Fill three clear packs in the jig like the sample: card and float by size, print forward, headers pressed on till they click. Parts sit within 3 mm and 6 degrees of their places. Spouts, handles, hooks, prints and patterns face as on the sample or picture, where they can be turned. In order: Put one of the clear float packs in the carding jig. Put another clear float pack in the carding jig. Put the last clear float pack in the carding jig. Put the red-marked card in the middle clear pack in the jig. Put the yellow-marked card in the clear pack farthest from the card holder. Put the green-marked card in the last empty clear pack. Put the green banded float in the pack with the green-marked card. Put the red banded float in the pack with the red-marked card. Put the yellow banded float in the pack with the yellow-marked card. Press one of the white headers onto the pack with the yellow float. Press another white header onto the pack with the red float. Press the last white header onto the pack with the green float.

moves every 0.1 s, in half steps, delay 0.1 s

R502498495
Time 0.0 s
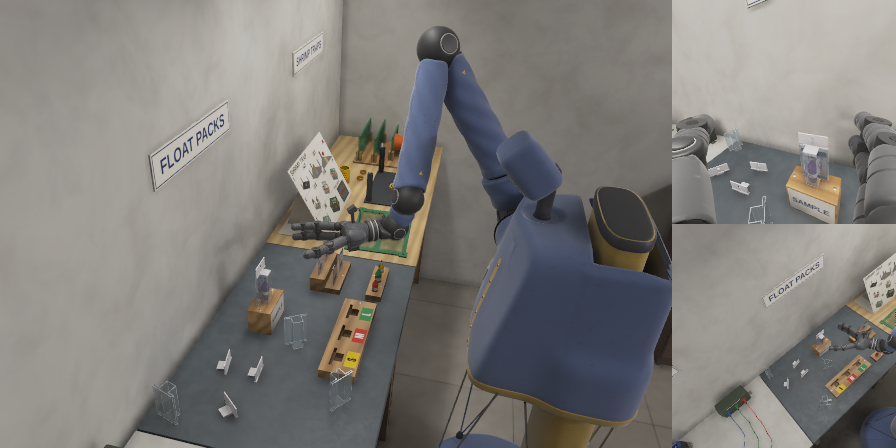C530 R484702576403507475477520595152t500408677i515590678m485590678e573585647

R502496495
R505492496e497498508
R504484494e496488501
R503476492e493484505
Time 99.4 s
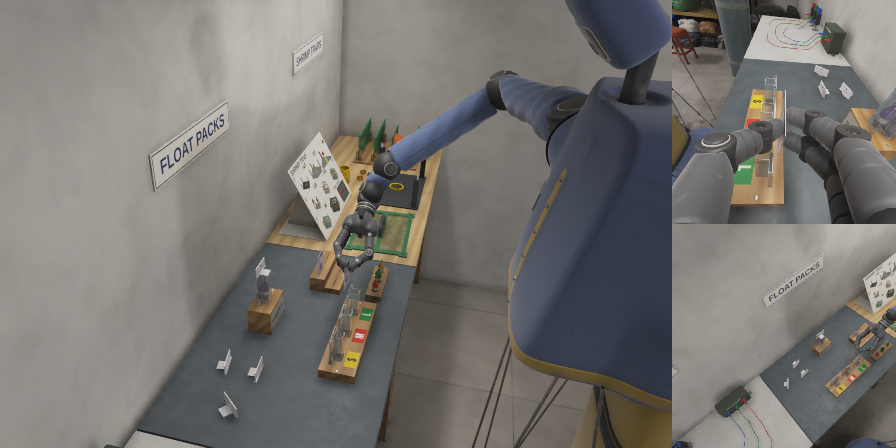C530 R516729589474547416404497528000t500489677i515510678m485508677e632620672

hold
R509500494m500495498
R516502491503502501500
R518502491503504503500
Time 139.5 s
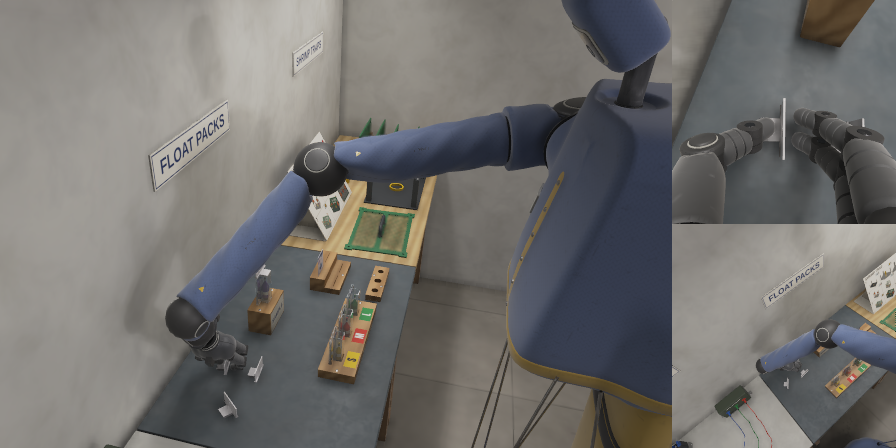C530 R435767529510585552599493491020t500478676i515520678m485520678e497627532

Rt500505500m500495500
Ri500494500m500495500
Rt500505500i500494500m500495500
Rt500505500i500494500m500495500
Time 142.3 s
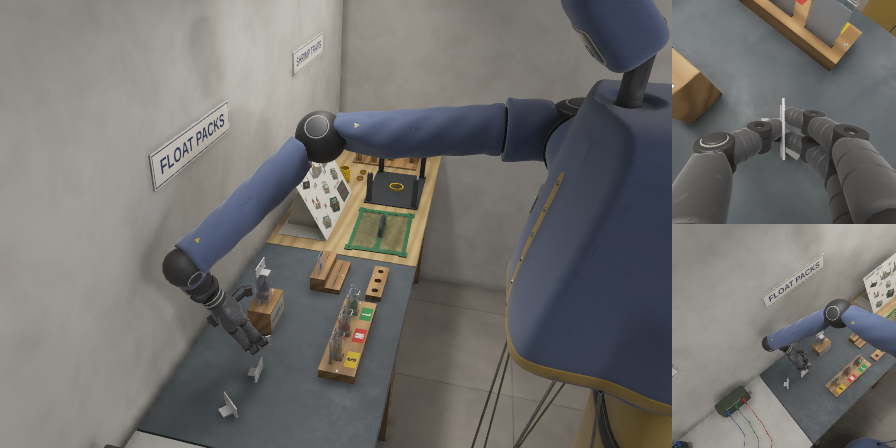C530 R456752533551585514535494406000t500488676i515508678m485509678e496615552

R540480508498558501500e524484609
R542484507499558498500e536504621
R542482509499558498500e549516629
R544482508497558499500e559524638
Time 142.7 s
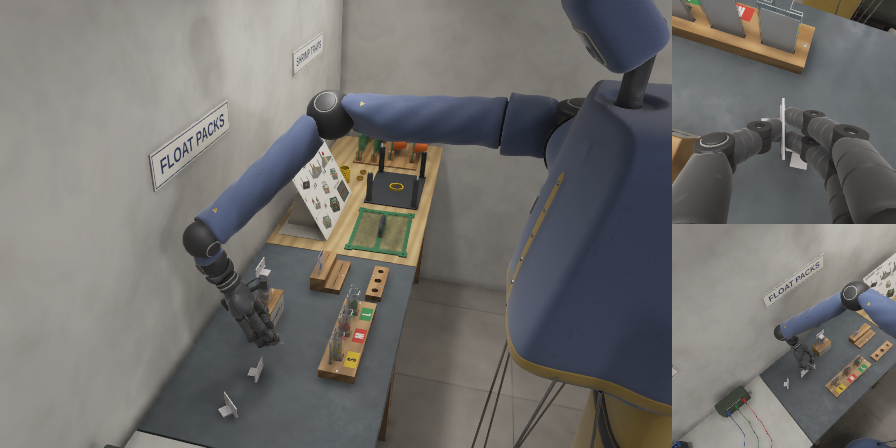C530 R465749534552585492494495400000t500488676i515508678m485509678e501610575

R540478508498558501500e572522637
R546486507497560499500e581538638
R542482507497558499500e588538629
R543482506498558501500e595538624
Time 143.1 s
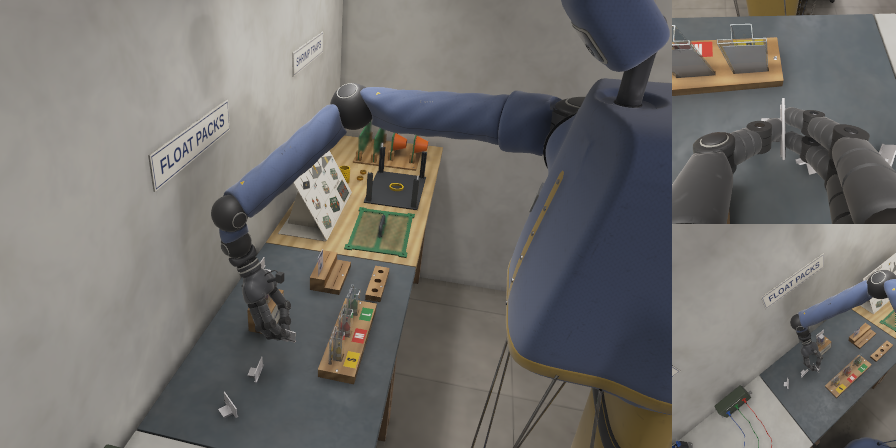C530 R474745536543585469449494414000t500488676i515508678m485509678e520616612

R543482504498558501500
R543482506497560499500e613552610
R543484506497558499500
R543484506498558501500
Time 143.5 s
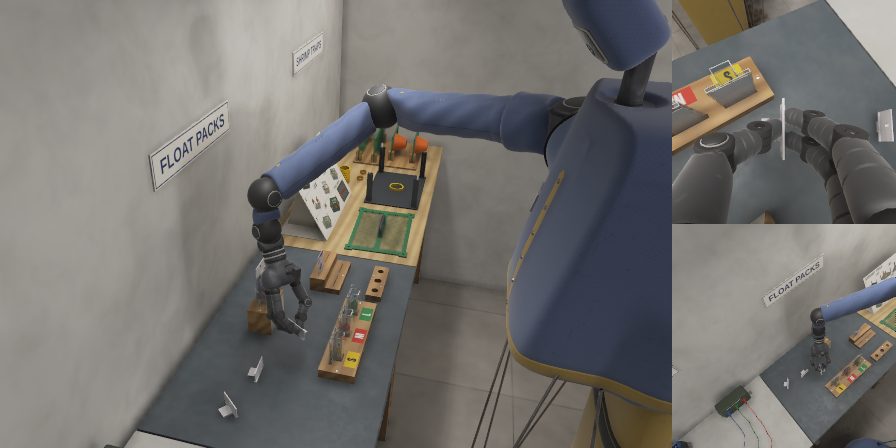C530 R481742537528585455421494439000t500488676i515508678m485509678e537622630

R543482506500558500500
R545482504498558501500
R545482504498558501500
R545482504498556501500e603516554
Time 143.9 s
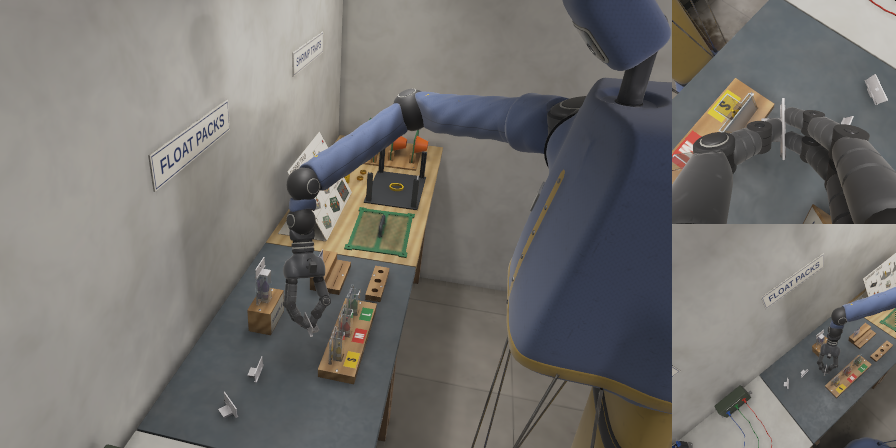C530 R491738539504585447402494481000t500488676i515508678m485509678e566631651

R544484502498556501500e598510547
R541488501498554501500e588510538
R537494500497548499500
R526506500498532501500
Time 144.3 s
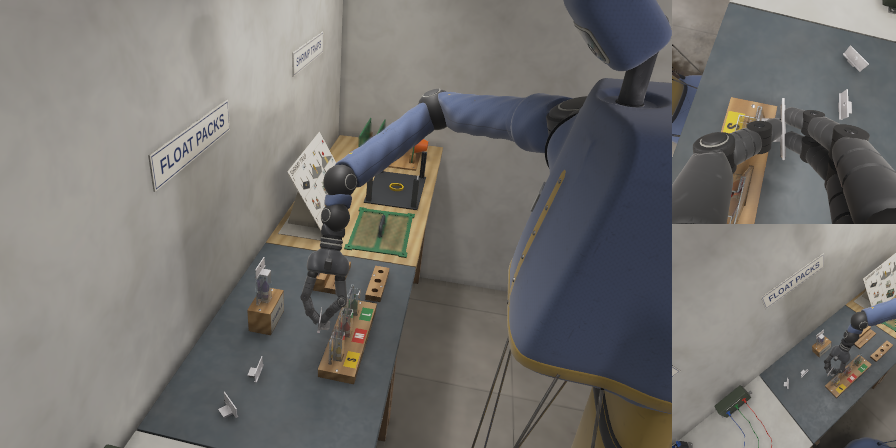C530 R498736540486585449401494516000t500488676i515508678m485509678e580632658

R514514499500518500500
R506512498
hold
hold
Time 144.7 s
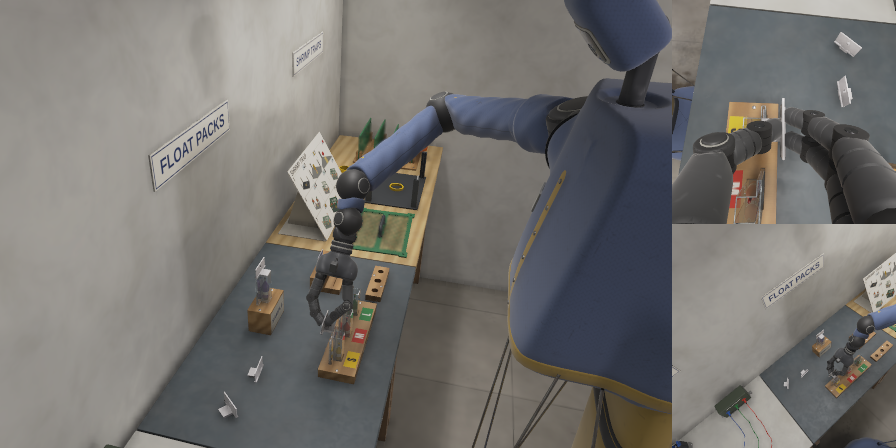C530 R500739540480585451404494528000t500488676i515508678m485509678e586635660

hold
hold
hold
R512498493499502496500
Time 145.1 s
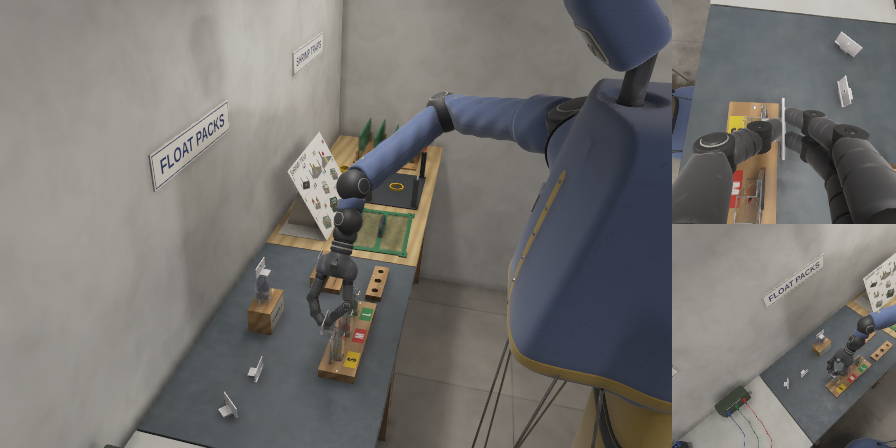C530 R500739540480585450404494528000t500488676i515508678m485509678e587635660

R523500489500502494500
R529504486499502492500
R526504485499502492500
R518502491
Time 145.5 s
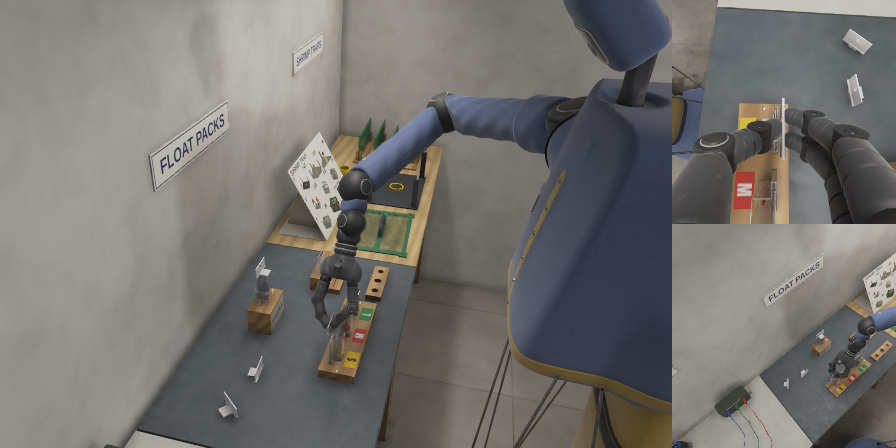C530 R505740538483585450404499529000t500488676i515508678m485509678e587635660

hold
R501498497
hold
hold
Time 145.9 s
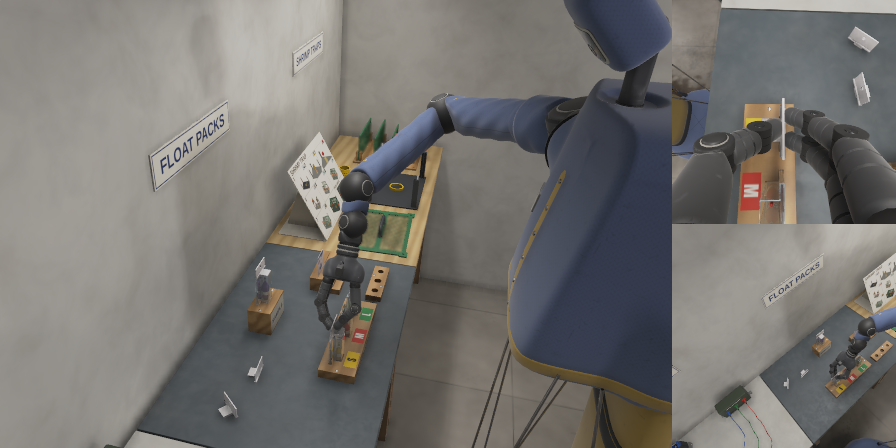C530 R506740538484585450404500529000t500488676i515508678m485509678e587636660

hold
R501498497
R501502497
R501504497
R501506497
R501504497
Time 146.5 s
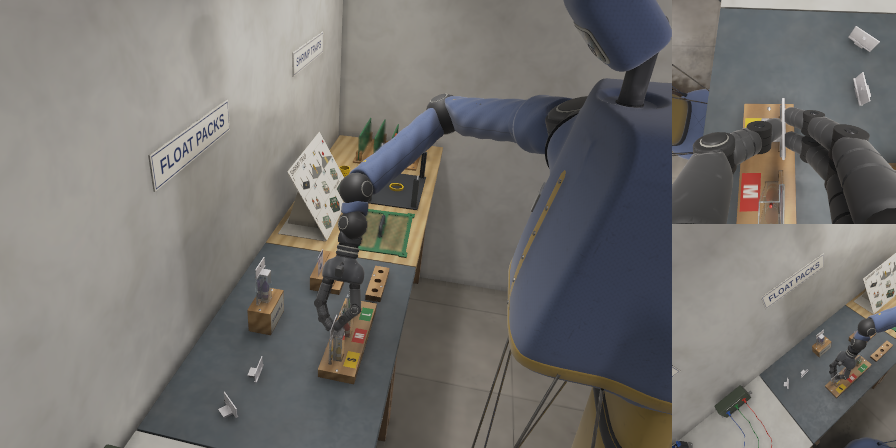C530 R506741538484585450404500529000t500488676i515508678m485509678e587636660

R503504497
Rt500507497m500497499
hold
hold
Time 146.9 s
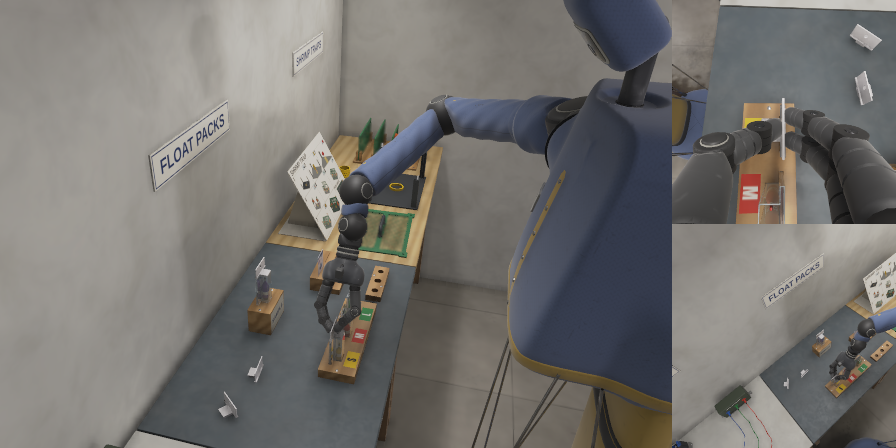C530 R506742538484585450404500529000t500488676i515508678m485510678e587637660

R501502497
R501506497
R501510497
R502514499
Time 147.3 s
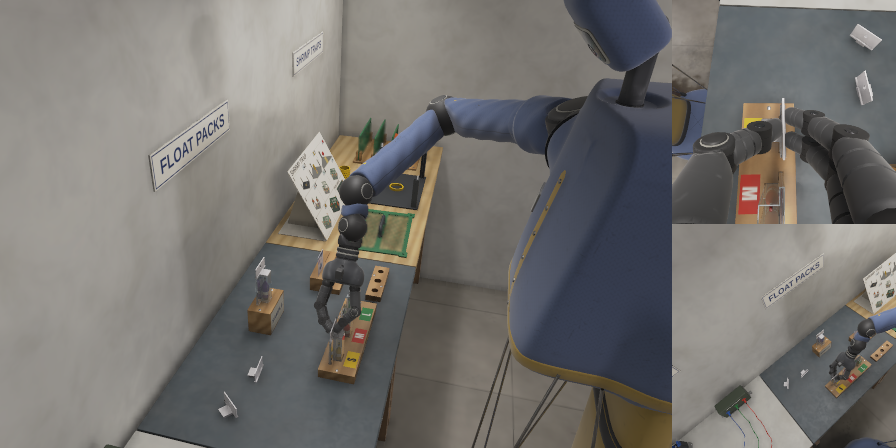C530 R506742537484585450404500529000t500489676i515508678m485510678e587637660

R502516499
R502520499t500505498m500495498
hold
hold
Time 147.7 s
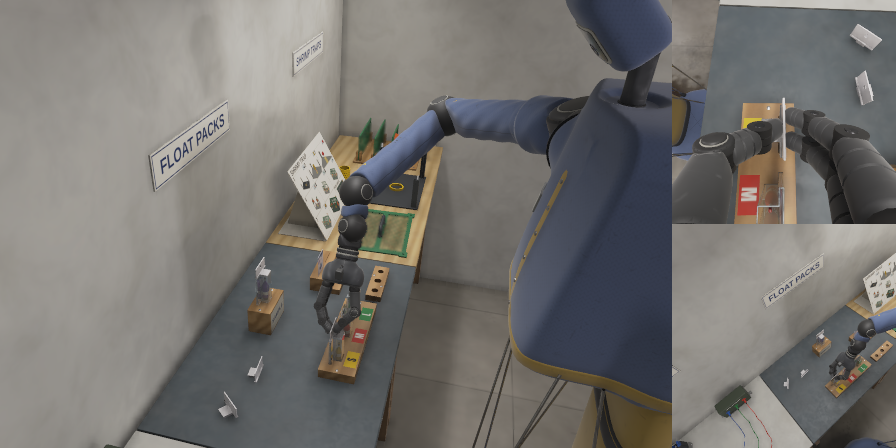C530 R506743537484585449404500529000t500489675i515508678m485510677e587638659

hold
R504512499
R504506499e503498501
R504502499e503494503
R503496497t500504499i500496499m500497499
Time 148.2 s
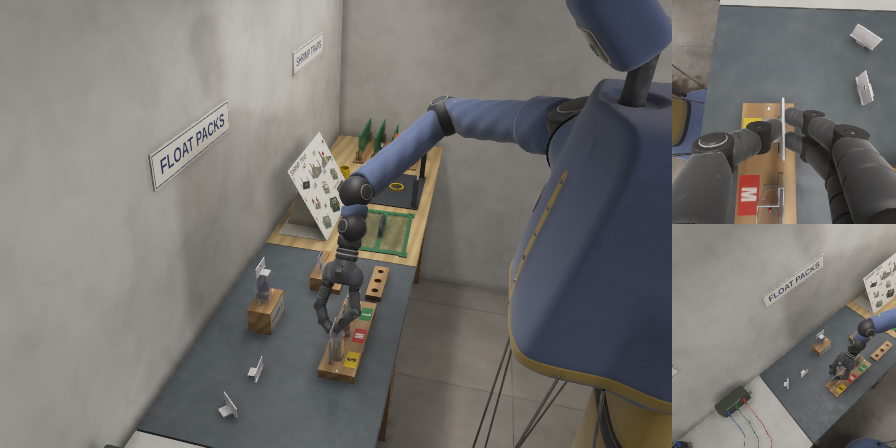C530 R506743538484585449404500529000t500488675i515508678m485509677e587637659

R506494498t500502500i500499500m500499500
R503492497t500500499i500501500m500501500
R503490497t500498500i500502500m500502500
Rt500497499i500503499m500503499
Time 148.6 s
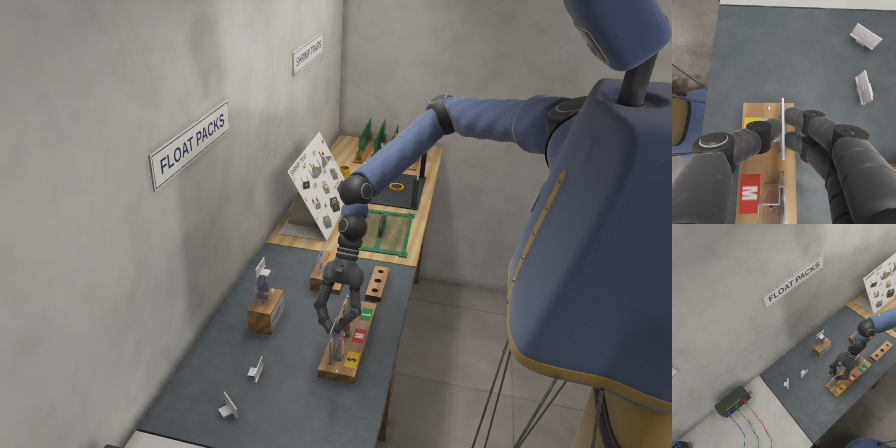C530 R506742538484585450404500529000t500488676i515509678m485510678e587636660

R501494497t500496500i500504500m500504500
Rt500494500i500508500m500506500
Rt500496501
hold
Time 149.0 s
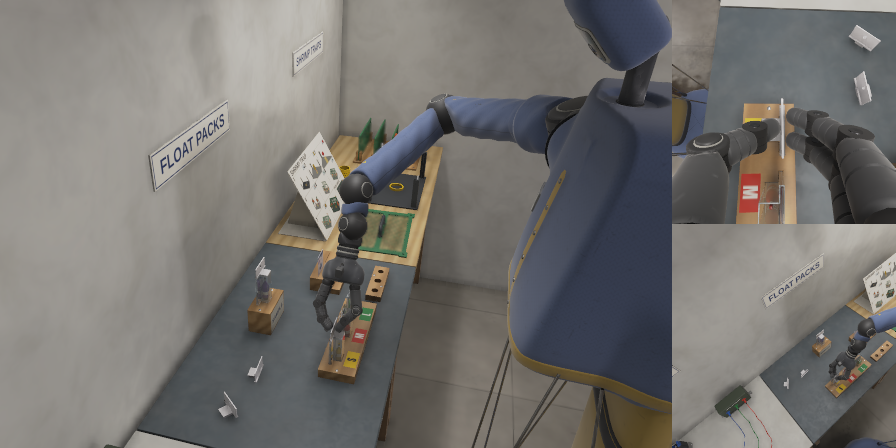C530 R506741538484585450404500529008t500483676i515513678m485514677e587636660

R501496497t500497501i500505500m500504501
R501486497t500497500
R500474496
R487456488500494500500m500502500
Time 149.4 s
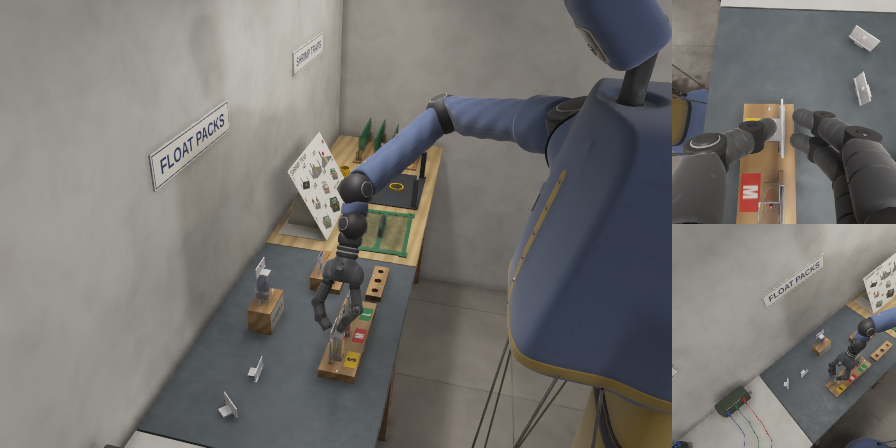C530 R506740538484585450404500529017t500479677i515519678m485519678e587636660

R466448475502486499500
R439470460506476500500e409484465
R416502447507468501500e378494443
R407522440507464501500e370504429
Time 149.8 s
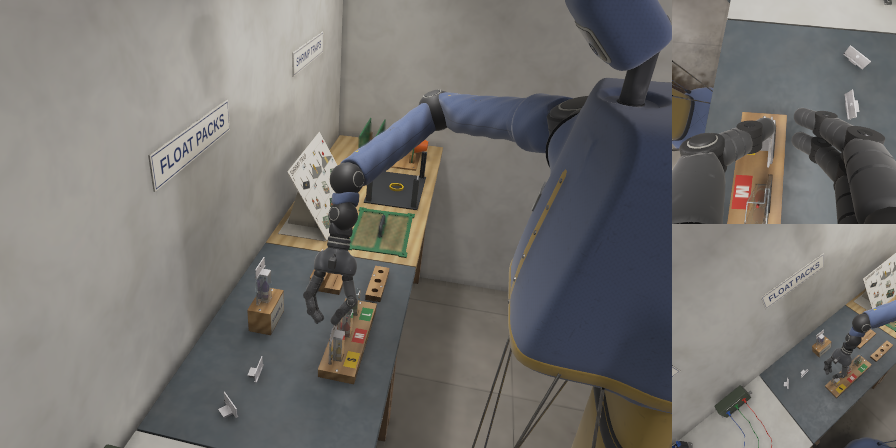C530 R499732533489586450402499520020t500478676i515521678m485521678e576632656

R407524440508464503500e377502424
R412522442508466503500e381498418
R415522443508466503500
R412522442509466505500
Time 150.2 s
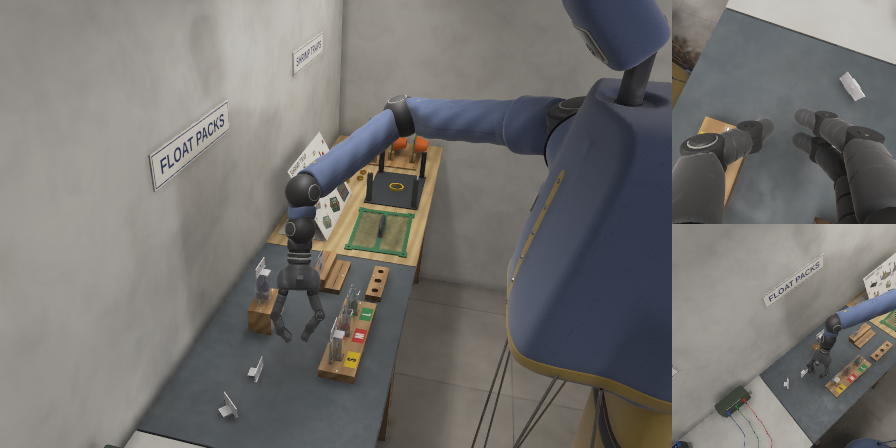C530 R480738521501588452400497494020t500478676i515521678m485521678e550632640

R412522441509464505500
R410524441507464506500e395488387
R411524443507466506500e405484385
R412524442507466508500e410488377
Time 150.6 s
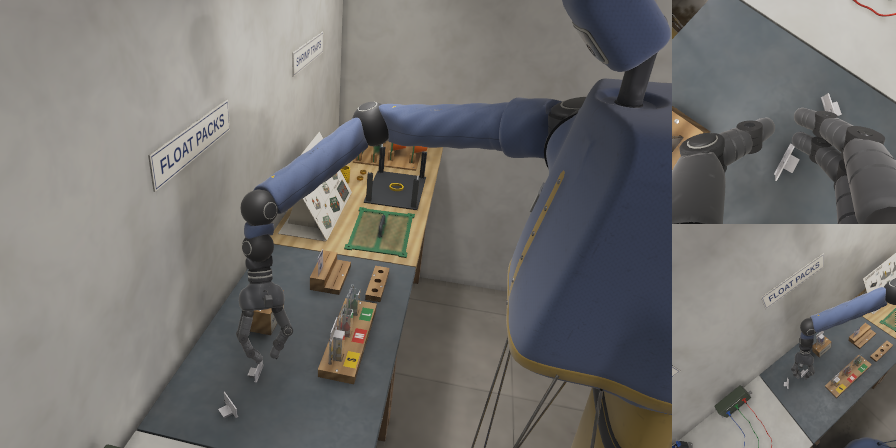C530 R461743509510590458405496468020t500478676i515521678m485521678e527631618

R416526445506466509500e420492375
R432538454505474507500e438502387
R452552467504482505500e456514406
R478548483
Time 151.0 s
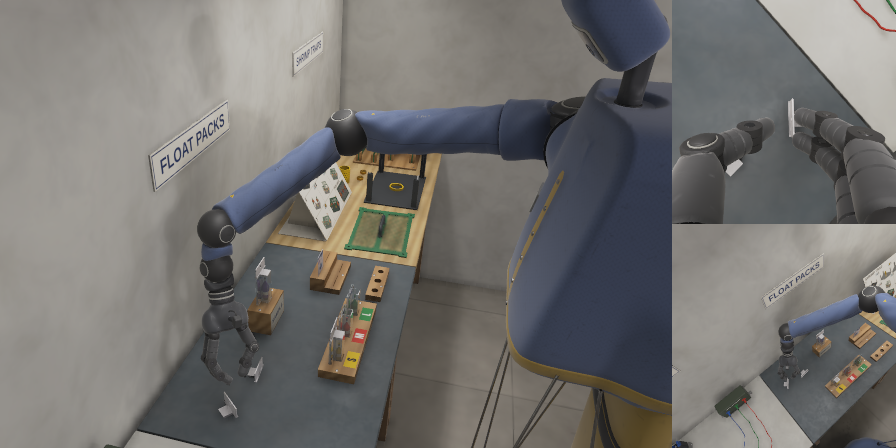C530 R444750499516592463416494447020t500478676i515521678m485521678e511629592

R494532496501498504500
R503518501
hold
hold
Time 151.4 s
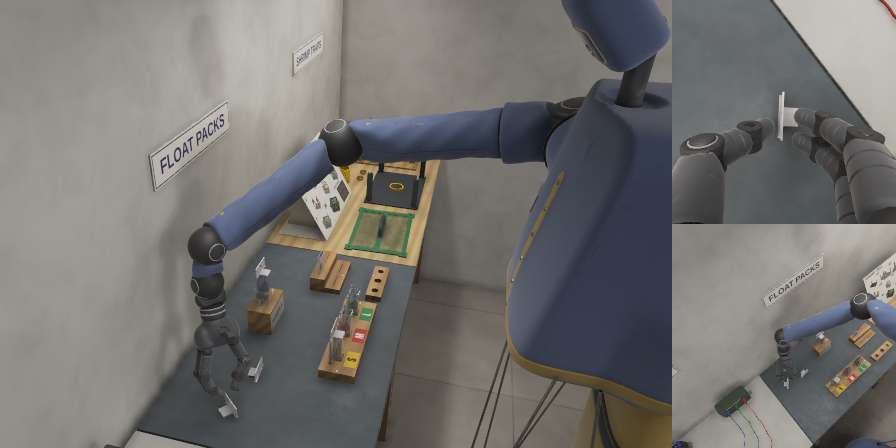C530 R441758497516592465418493443020t500478676i515521678m485521678e509632585

hold
hold
R502504495
R504514494
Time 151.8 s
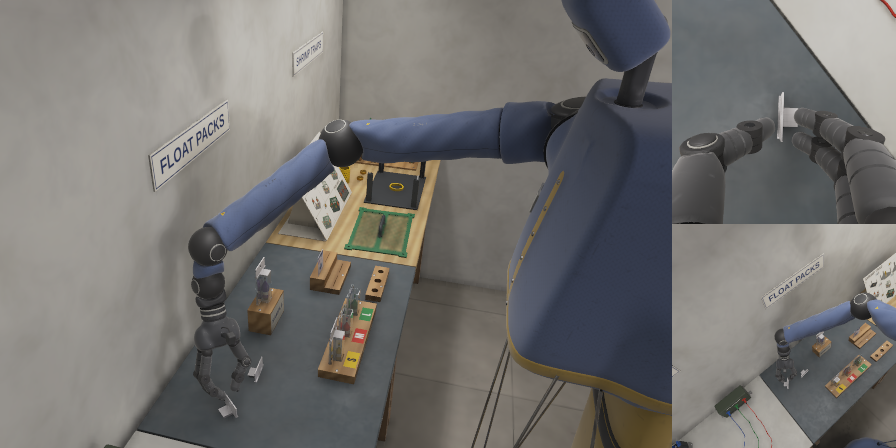C530 R441758497516592465418493443020t500478676i515521678m485521678e508632585

R504528494
R502534495
R501530497
R502520499
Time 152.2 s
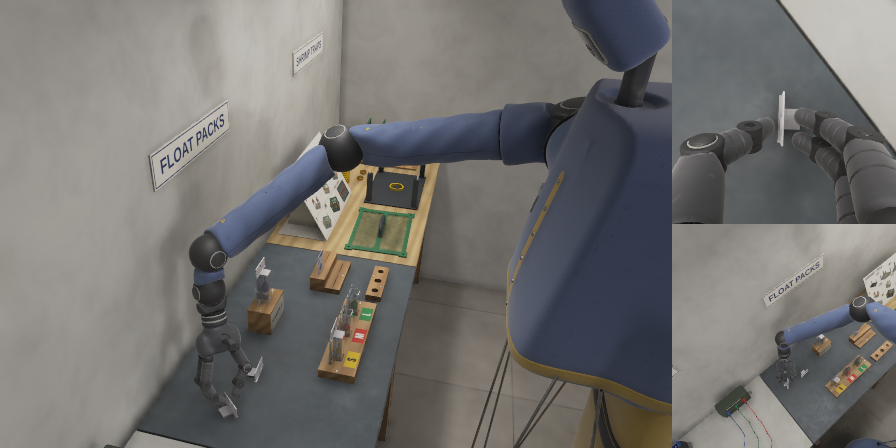C530 R441765496516592465418493443020t500478676i515521678m485521678e509637583

R502508499
hold
hold
Rt500504500i500496500m500496500
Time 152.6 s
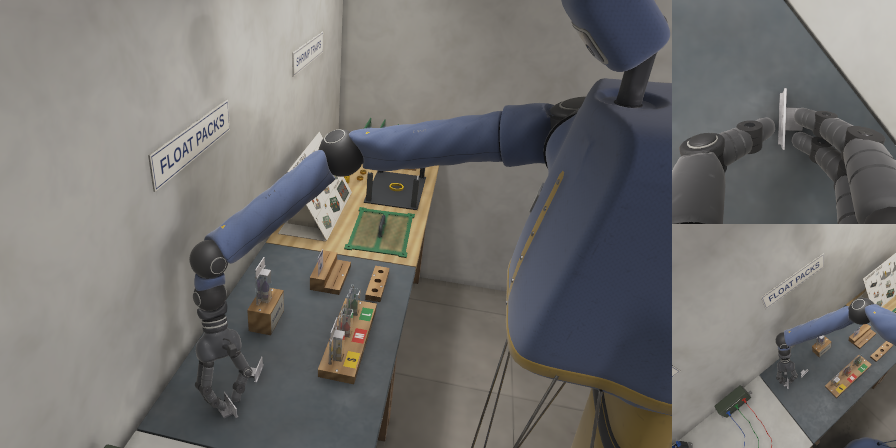C530 R441767496516592465418493443020t500478676i515521678m485521678e509638582

Ri500495500m500495500
Rt500505500i500495500m500495500
Rt500505500i500495500m500495500
Rt500504500i500495500m500495500
Rt500504500i500495500m500495500
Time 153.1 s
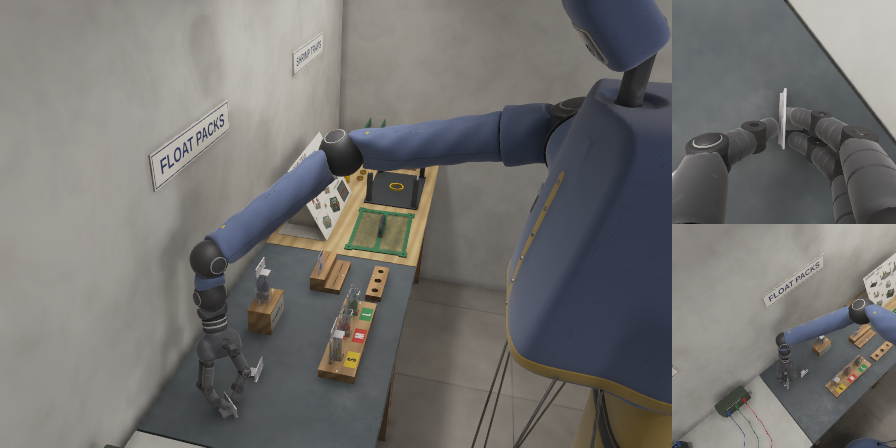C530 R441767496516592465418493443010t500483676i515516678m485516678e509638583

Rt500504500i500495500m500495500
Rt500504500i500495500m500495500
Rt500504500i500495500m500495500
Rt500501499i500498499m500498499
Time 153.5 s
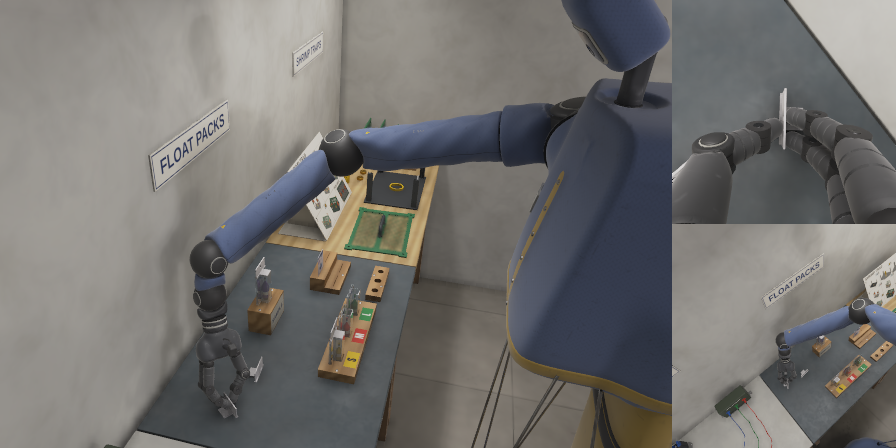C530 R441767496516592465418493443000t500488677i515510678m485510678e509638583

Rt500504498i500497498m500497498
Rt500507496i500496497m500495497
Rt500507497m500496498
R501496497i500495498m500495498
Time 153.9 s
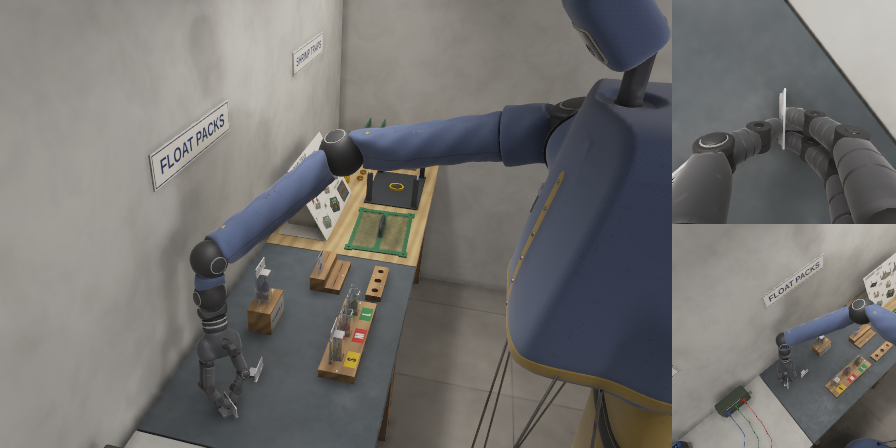C530 R441767496516592465418493443000t500488676i515509678m485509678e509638583

R502484499
R507472501500496500500
R522460517500480500500
R538456530500462500500
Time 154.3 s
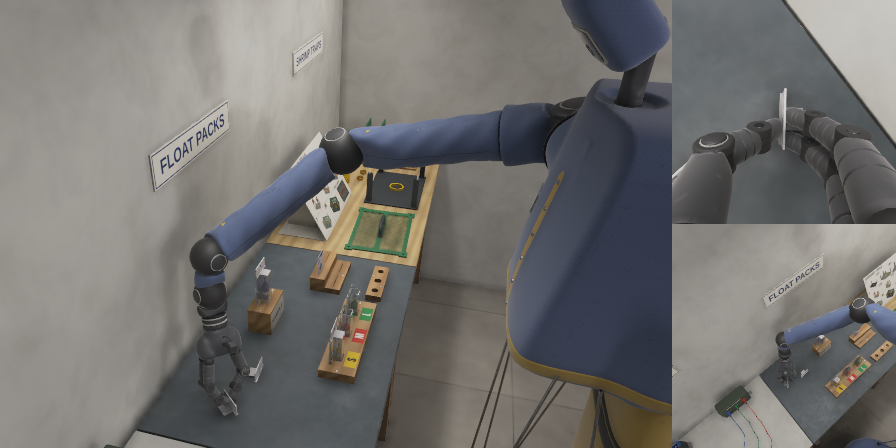C530 R441764496516592465419493442000t500488676i515509678m485509678e509636584

R549460543500450500500e489440504
R555466547500444500500
R558468552502440499500
R559470552501440497500
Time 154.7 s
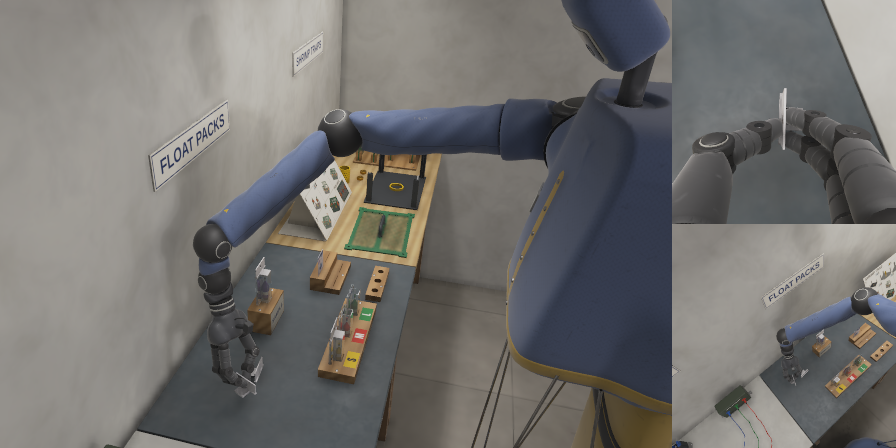C530 R451757505525593472441492420000t500488676i515509678m485509678e508625587

R559470552501440497500
R562468553501440497500e487440490
R559468552501440497500e490436487
R561470551502440499500e490438491
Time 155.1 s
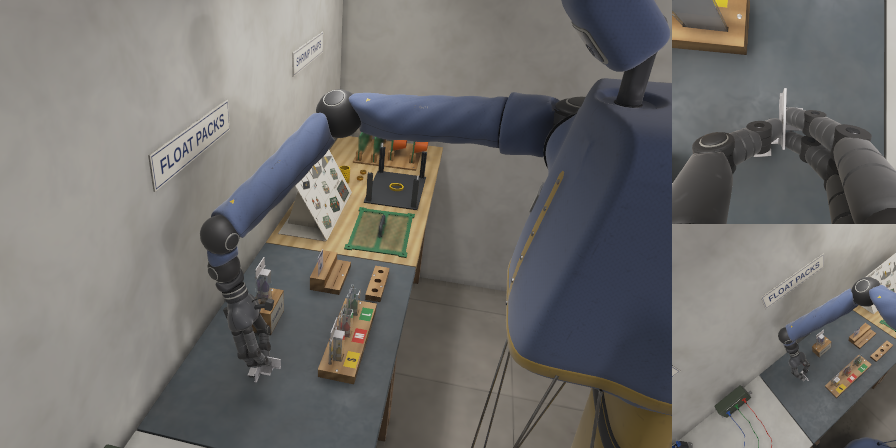C530 R463751517535593485480492402000t500488676i515509678m485509678e507612589

R561470551502440499500e493440494
R561470551501440497500e497444493
R559468552501440497500e499440496
R561470551502440499500e501438497
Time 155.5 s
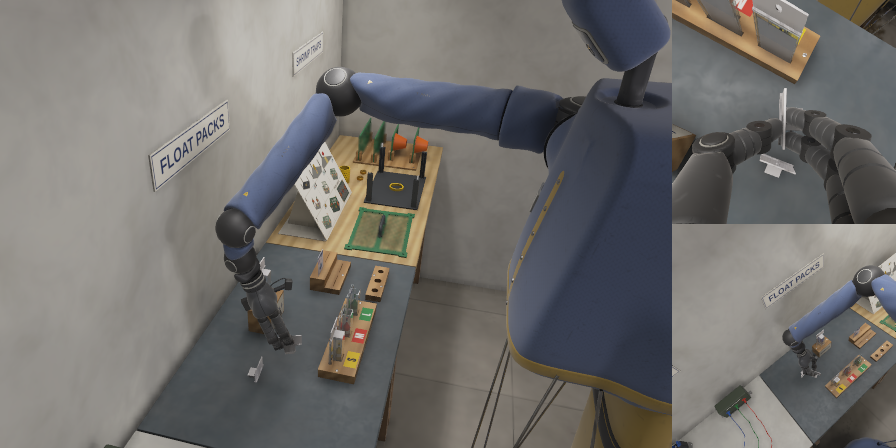C530 R476744531538593503528492404000t500488676i515509678m485509678e507595589

R561468551502442499500
R563470550502442499500e511460511
R563470550502442499500e517478527
R561470551502442499500e517474527
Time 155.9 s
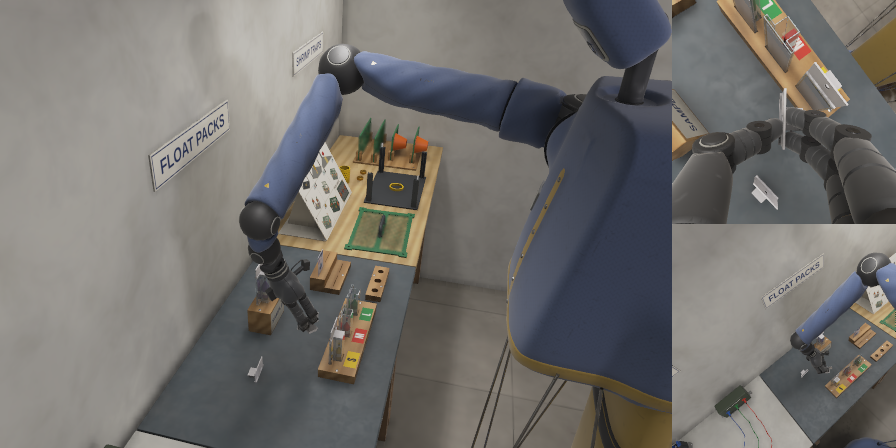C530 R487739541534593517561492421000t500488676i515509678m485509678e508586591

R559466552502442499500e516456519
R560474549501442497500e516454513
R556494542501448497500e512478513
R544514534502458499500e506498510
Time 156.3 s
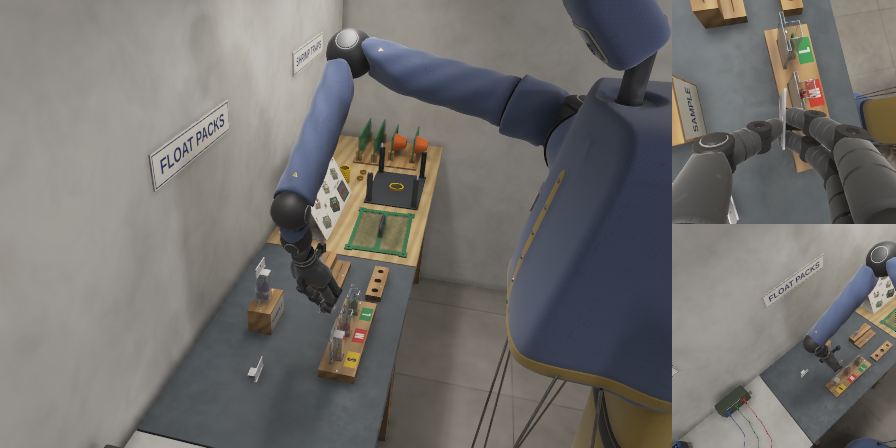C530 R499733553523593530589492454000t500488676i515509678m485509678e513577597

R525528520502476499500e500518506
R509528507502492499500e501538513
R504516499e501534514
Re501516508
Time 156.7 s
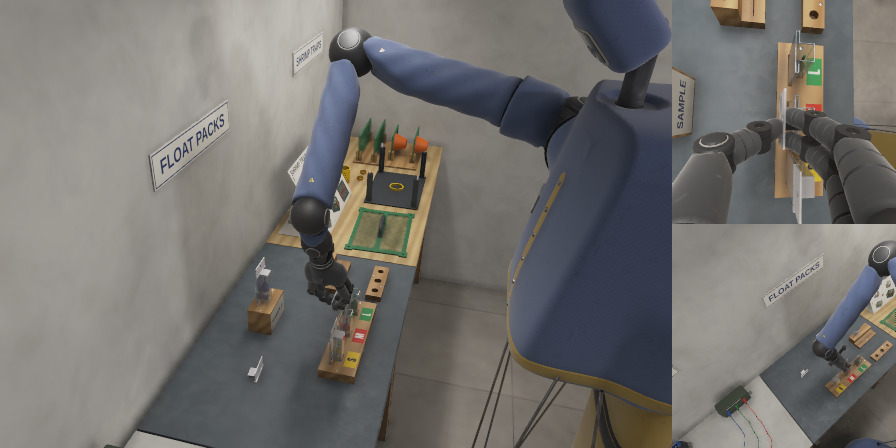C530 R505738558517592535596492473000t500488676i515509678m485509678e513580599

hold
hold
hold
R512498497
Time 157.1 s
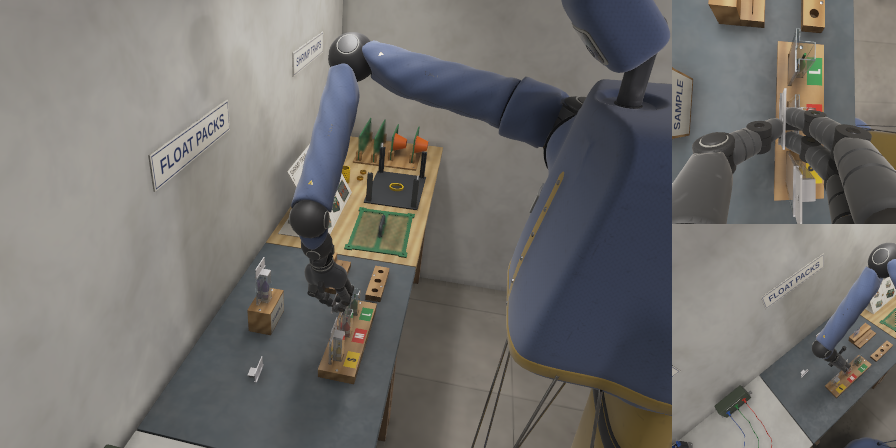C530 R505738558518592535596492473000t500488676i515509678m485509678e514581600

R524500495
R530502494
R527502493
R517500495499502498500
